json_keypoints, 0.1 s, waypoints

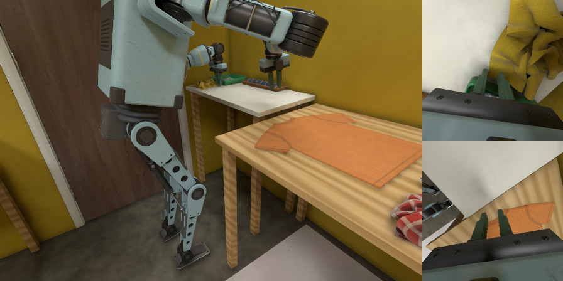R 447 -233 902, 18 1 -98, 92 -35 16, 23. L 535 328 822, 0 0 -100, -22 98 0, 23. Base. Camera -293 -889 1127, 46 77 -44, 84 -54 -6
{"right": {"points": [425.5, -233.7, 1019.7, 427.2, -225.3, 898.1, 466.7, -240.3, 905.1]}, "left": {"points": [535.1, 328.1, 942.2, 530.4, 348.6, 822.1, 539.7, 306.7, 822.3]}, "base": [0.0, 0.0, 0.000]}

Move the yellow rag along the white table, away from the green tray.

{"right": {"points": [425.9, -233.4, 1019.8, 427.4, -224.5, 898.2, 466.8, -240.0, 905.1]}, "left": {"points": [535.5, 339.7, 942.2, 531.1, 364.9, 822.1, 539.7, 313.7, 822.3]}, "base": [-0.1, 0.2, 0.001]}
